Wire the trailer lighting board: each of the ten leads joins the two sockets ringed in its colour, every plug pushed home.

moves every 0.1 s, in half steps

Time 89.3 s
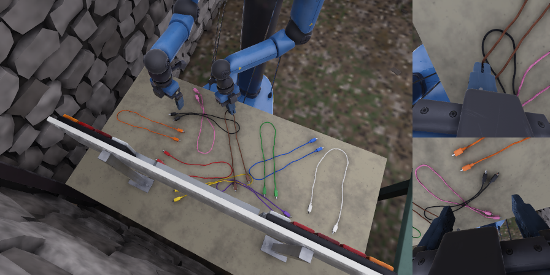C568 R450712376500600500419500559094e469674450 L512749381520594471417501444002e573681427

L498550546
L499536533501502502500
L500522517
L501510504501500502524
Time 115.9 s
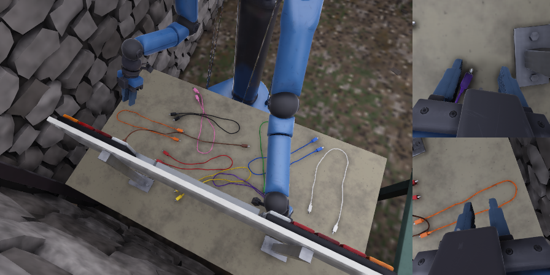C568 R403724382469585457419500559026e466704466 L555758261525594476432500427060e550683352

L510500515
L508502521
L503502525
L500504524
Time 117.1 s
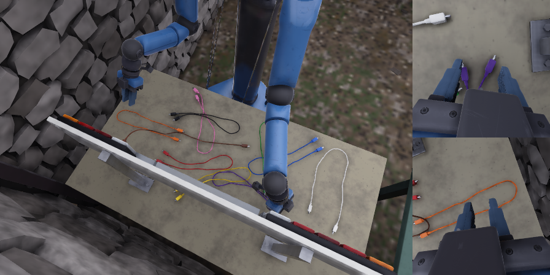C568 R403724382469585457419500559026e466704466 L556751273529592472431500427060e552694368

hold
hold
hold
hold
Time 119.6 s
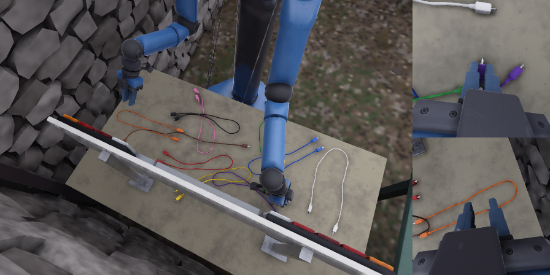C568 R403724382469585457419500559026e466704466 L561753285538591483459500409012e552697374

L541484572503504500500
L542530571502504499500
L533546550500504500500
L518536526
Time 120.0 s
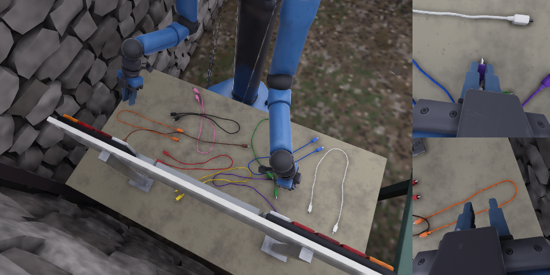C568 R403724382469585457419500559026e466704466 L569755299536592482457500410012e556702388

L507524510500502500500
L500514503500502500514
hold
L500500500
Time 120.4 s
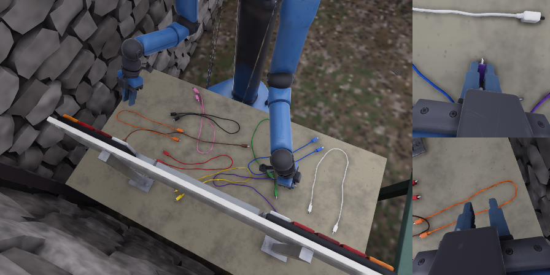C568 R403724382469585457419500559026e466704466 L570758300536592482456500410012e556702390

hold
hold
hold
hold
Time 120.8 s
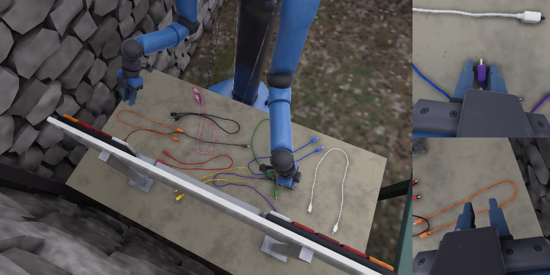C568 R403724382469585457419500559026e466704466 L570758300536592482456500410026e556702390

hold
L500482500
L500466500
L500460500
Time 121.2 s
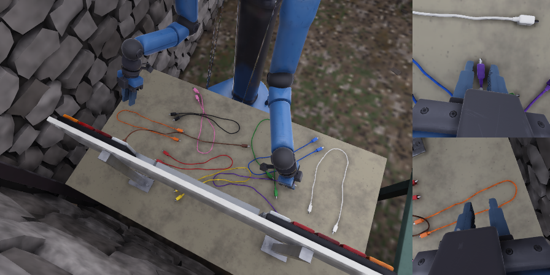C568 R403724382469585457419500559026e466704466 L570754300536592482456500410026e556702390

L500462500
L500476500
hold
hold
hold
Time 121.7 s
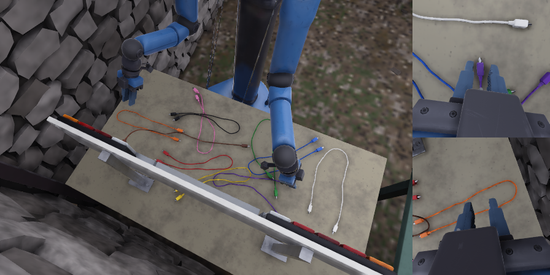C568 R403724382469585457419500559026e466704466 L570750300536592482456500410026e556702390

L500478500
L497456495500504500500
L483434468498516497500
L468426437497530495500
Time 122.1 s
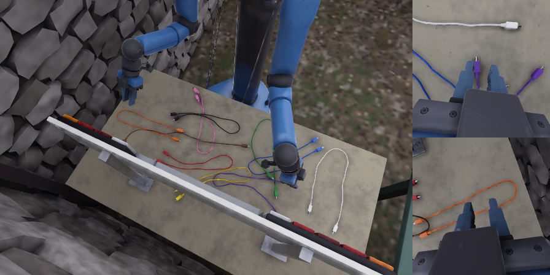C568 R403724382469585457419500559026e466704466 L569741297536591479451499413026e556702387

L454450410495538493500
L445492397494544492500
L448540402493544493500
L458572422494540495500
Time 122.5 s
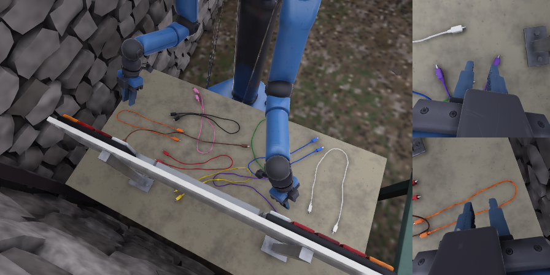C568 R403724382469585457419500559026e466704466 L558738276532588465426500432026e552697375

L470570450495530496500
L483548473496518498500
L492524489497510500500
L498508497
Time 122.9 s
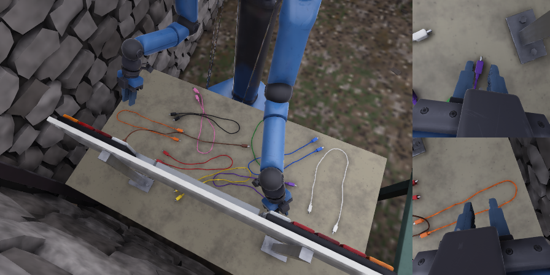C568 R403724382469585457419500559026e466704466 L553749269528587459417500445026e551696372

L501502502500500500500
hold
L500502500
L502508499500502500500
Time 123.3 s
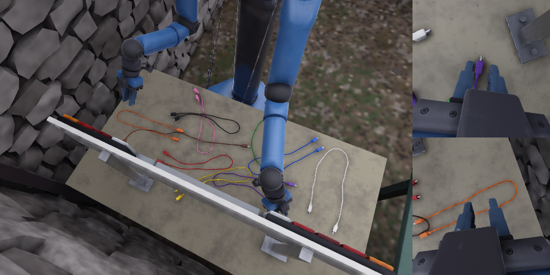C568 R403724382469585457419500559026e466704466 L553749269528587459417500445026e551696372

L503518500500504500500
L504528502500504500500
L503532500500504500500
L503530500
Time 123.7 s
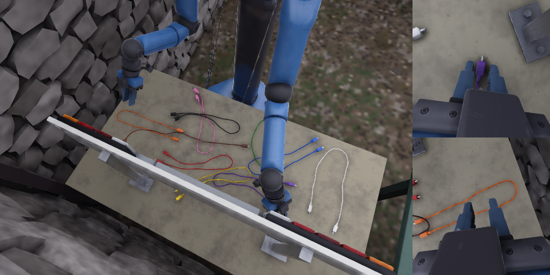C568 R403724382469585457419500559026e466704466 L554755269527587458415501447026e552696372

L503522500500500500474
L500510500
hold
L500500500
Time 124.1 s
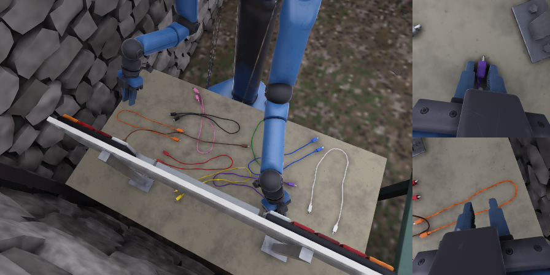C568 R403724382469585457419500559026e466704466 L554758269527587458415501447023e552696371

hold
hold
hold
hold
L496484501500506500500
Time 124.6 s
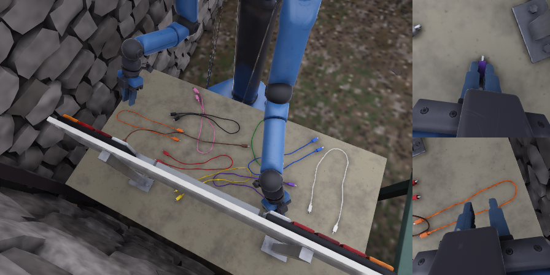C568 R403724382469585457419500559026e466704466 L554758269527587458415501448011e552696371

L491466501500514500500
L484438502503526500500
L478412503503534500500
L473398504503540500500
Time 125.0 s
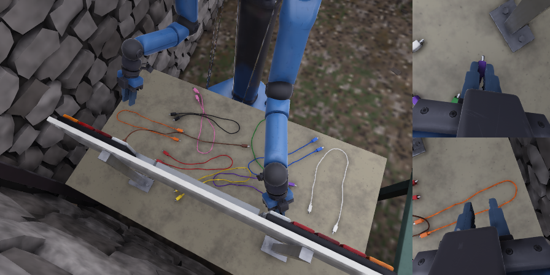C568 R403724382469585457419500559026e466704466 L550742269517587454406501467011e552697375

L472392505503544500500
L473390507501546502500
L473390507500546500500
L476390507500548500500
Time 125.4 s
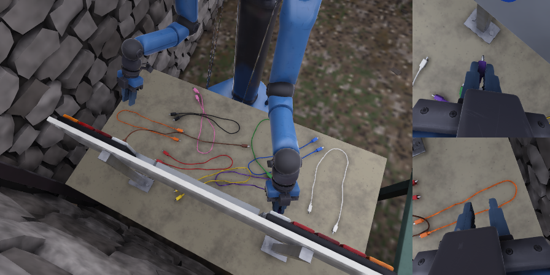C568 R403724382469585457419500559026e466704466 L545721271502587452400501497011e553697374

L474390508498548501500
L474396508498550501500
L477406506498550501500
L484436502500538500500
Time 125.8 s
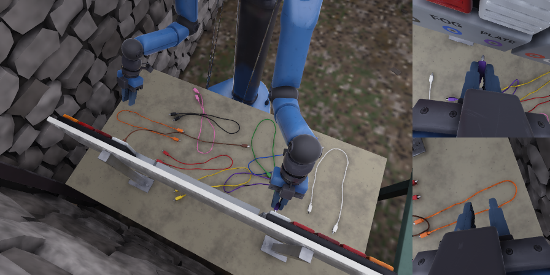C568 R403724382469585457419500559026e466704466 L539697272482587453407501537011e554693366

L492470499500524500500
L496490498501512502500
hold
hold
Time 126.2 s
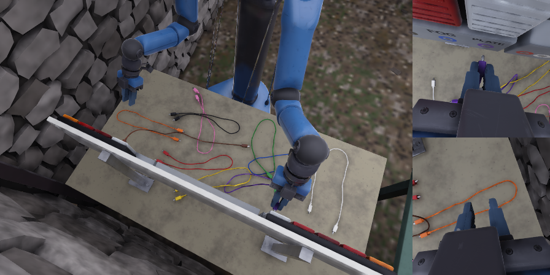C568 R403724382469585457419500559026e466704466 L538695272478587456410500544011e555691362

hold
hold
hold
hold
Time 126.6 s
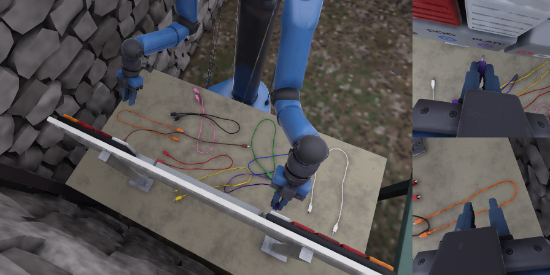C568 R403724382469585457419500559026e466704466 L538695272478587456410500544011e555691363

hold
hold
hold
L498500497
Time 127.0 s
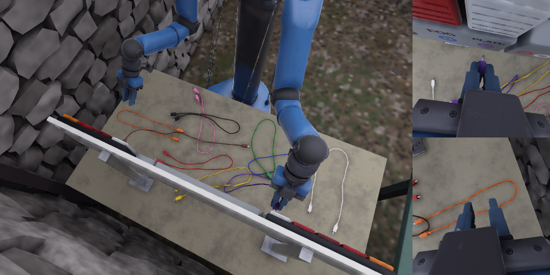C568 R403724382469585457419500559026e466704466 L538695272478587456410500544011e555691363

L493502493
L492500489
L492498486
L494498487
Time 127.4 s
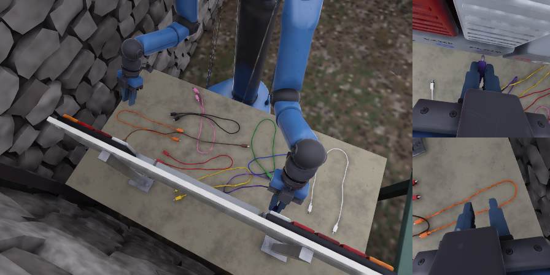C568 R403724382469585457419500559026e466704466 L537695270478587456410500544011e554690361

L495500489
L494500487
L492500486497500500500
L492500481496500501500
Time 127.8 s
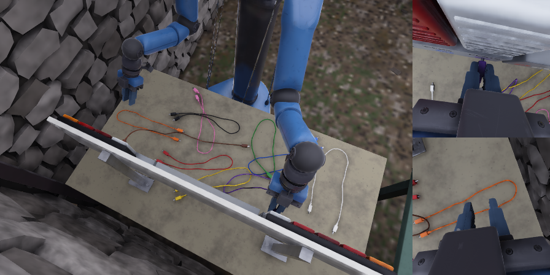C568 R403724383469585457419500559026e466704466 L535695267478587455410500544011e554689359

L491502480497500502500
L488502476497500502500
L488502476494500502500
L490502475
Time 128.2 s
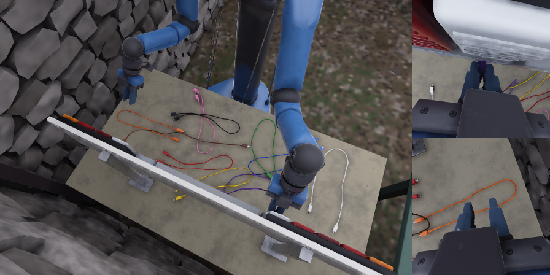C568 R403723383469585457419500559026e466704466 L535695267478587455410500544011e553688358

L490502475
hold
hold
L494502485496498501500
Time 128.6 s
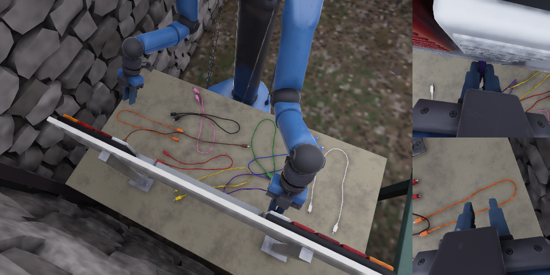C568 R403723383469585457419500559026e466704466 L535695267478587456410500544011e553688358

L498500494498498501500
L499500498498500501500
L500500503
L497500500
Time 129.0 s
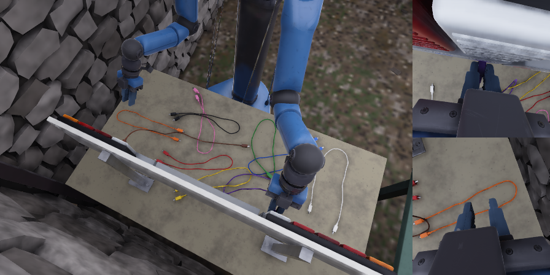C568 R403724382469585457419500559026e466704466 L535695267478587455410500544011e553689359

L498500497498500501510
L497500495500500500508
hold
hold
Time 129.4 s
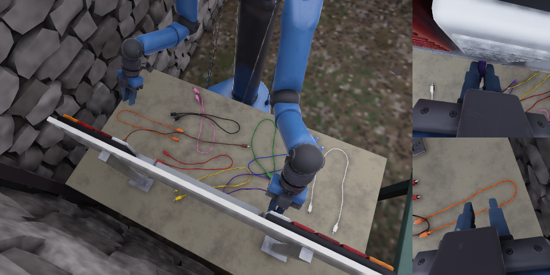C568 R403724382469585457419500559026e466704466 L535695266479587456410500544019e553689359

hold
hold
L502496503
L504484509
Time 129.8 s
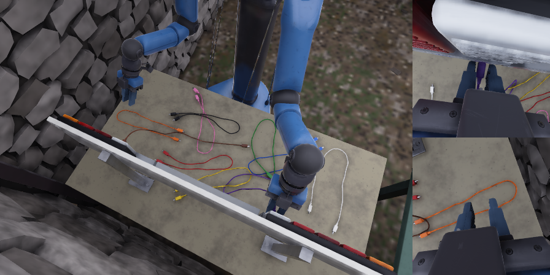C568 R403724382469585457419500559026e466704466 L535695267478587456410500544019e553689358

L500474517498502501507
L471478532491510501500
L437496547485520503500
L418526550485524503500
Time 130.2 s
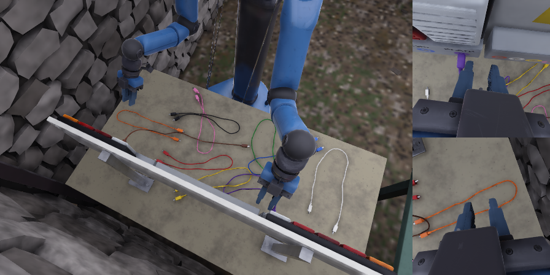C568 R403724382469585457419500559026e466704466 L526692274472583451415502553026e552692363

L413554547490522502500
L416572540493522505500
L419580535495522503500
L420584529495520503500
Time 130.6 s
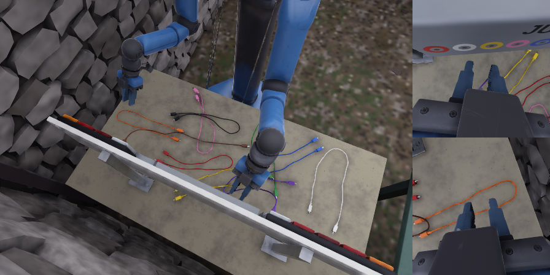C568 R403724382469585457419500559026e466704466 L508708283463580453425504566026e549698377

L420586525497522502500
L417584522498522504500
L415580515498522504500
L413580512500524503500
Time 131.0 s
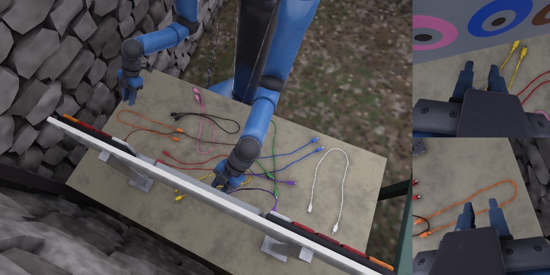C568 R403724382469585457419500559026e466704466 L489727287454578458437504577026e547700383

L412580511500524500500
L413580508503524500500
L412576503504524499500
L413572505506524498500
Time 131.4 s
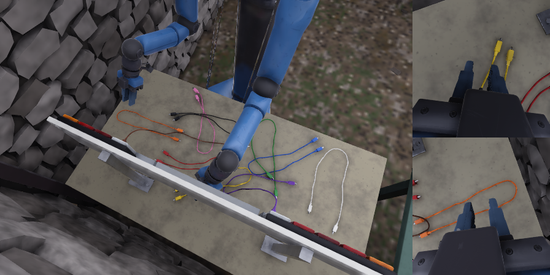C568 R403724382469585457419500559026e466704466 L470745289448579469452502588026e541697378

L420566505505524497500
L442546504503518498500
L465524503503510498500
L486510500
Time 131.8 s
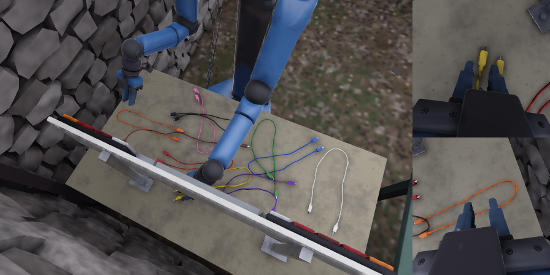C568 R403724382469585457419500559026e466704466 L459754290446581477462500592026e533691370

hold
hold
hold
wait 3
L499498498
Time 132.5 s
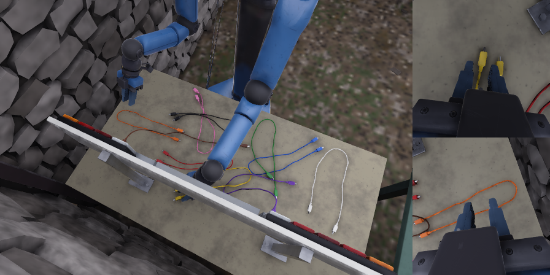C568 R403724382469585457419500559026e466704466 L459754289446581478462500592026e532691369

hold
hold
hold
L490504497501502502500
L484508494501506502500
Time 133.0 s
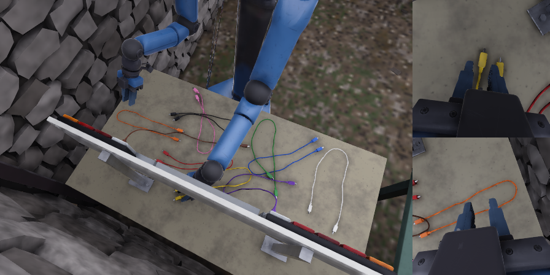C568 R403724382469585457419500559026e466704466 L458754289446581478462500593026e531690368

L483512493
L487516495500504500500
L492514499
L497508500499500498474
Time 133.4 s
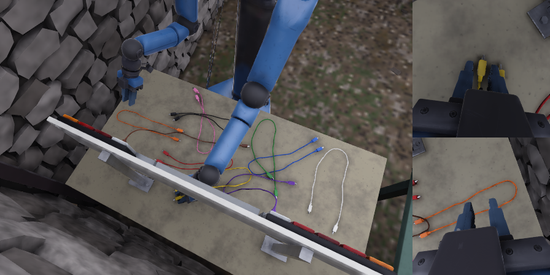C568 R403724382469585457419500559026e466704466 L454757288445581480466500594026e528686364

hold
L500502500500500500500
hold
hold
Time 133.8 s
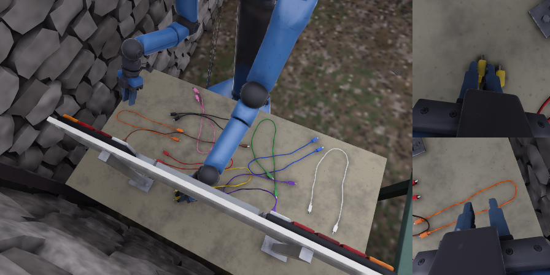C568 R403724382469585457419500559026e466704466 L454758288445581480465500594012e528686364

L502498499
hold
hold
hold
hold
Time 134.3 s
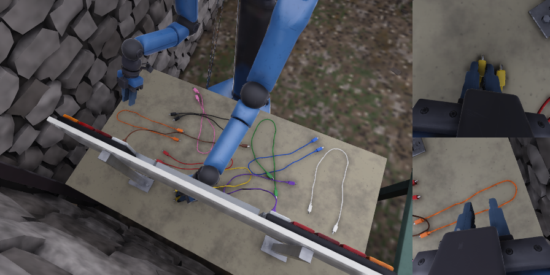C568 R403724382469585457419500559026e466704466 L455758288445581480465500594011e528686364

L510492503501498502500
L523482508501496502500
L555478520502492503500
L586478528505488504500
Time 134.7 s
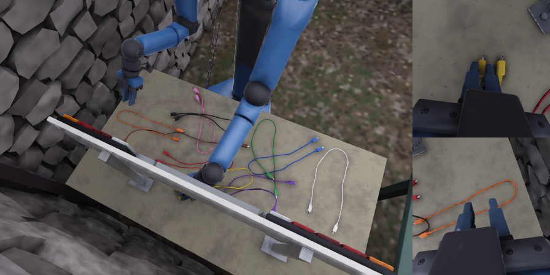C568 R403724382469585457419500559026e466704466 L458755289445581479463499593011e534691369

L607486534507486503500
L615494539507486503500
L616502540504486502500
L616506540504486499500
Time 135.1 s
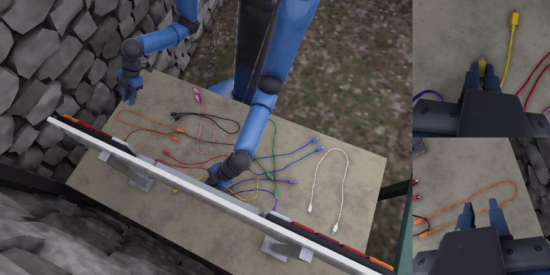C568 R403724382469585457419500559026e466704466 L485753298446580476453494588011e548700385

L618506539504484499500
L619504536504484499500
L619504534503484498500
L621502532505484497500
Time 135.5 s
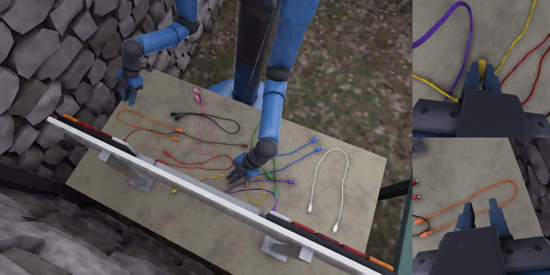C568 R403724382469585457419500559026e466704466 L511754306449582472443492582011e556704400

L621496530504482495500
L621488522504482495500
L620474511502482496500
L617460496499480496500
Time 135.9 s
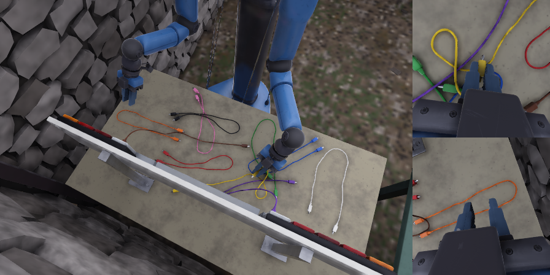C568 R403724382469585457419500559026e466704466 L537750311455583468432492573011e558704409

L608446480499480496500
L600434464498484497500
L593428452497486495500
L586426442495486496500
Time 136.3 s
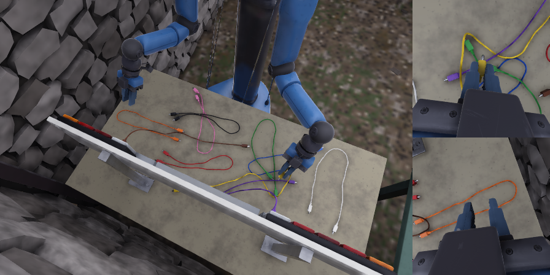C568 R403724382469585457419500559026e466704466 L559737304462584461423495564011e560704402

L578426433496486498500
L573428427496488498500
L567428421494490499500
L559428417494490499500
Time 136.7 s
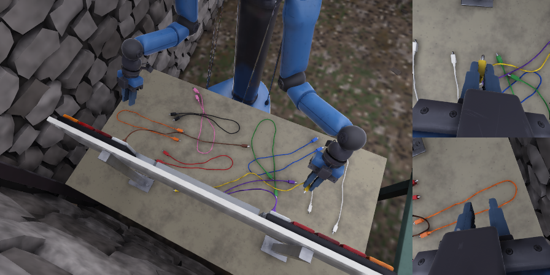C568 R403724382469585457419500559026e466704466 L575721288466583455418498557011e568700385

L554428413496490501500
L550428411496490501500
L546430409496490498500
L542432407496490498500
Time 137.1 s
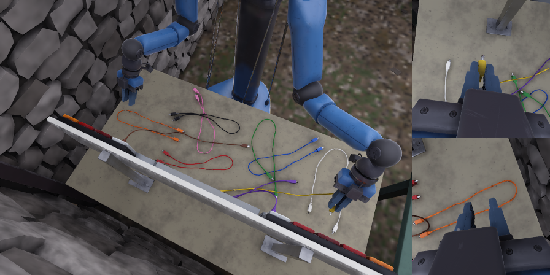C568 R403724382469585457419500559026e466704466 L586706269470581450414499551011e576691365

L536440401497490500500
L526450406497490500500
L513470428499492498500
L502488454
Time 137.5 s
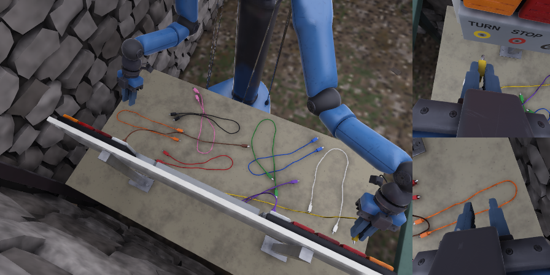C568 R403724382469585457419500559026e466704466 L592695249474581448411500545011e581677349

L498496480500498500500
L498498494
hold
hold
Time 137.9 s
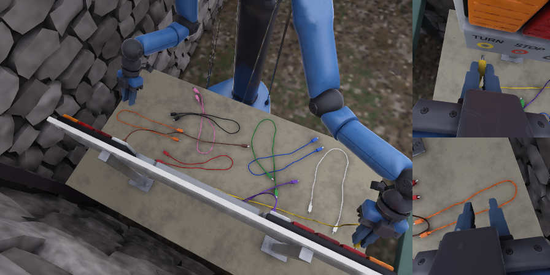C568 R403724382469585457419500559026e466704466 L592695246474581447410500544011e581675347

hold
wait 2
L500500503
hold
hold
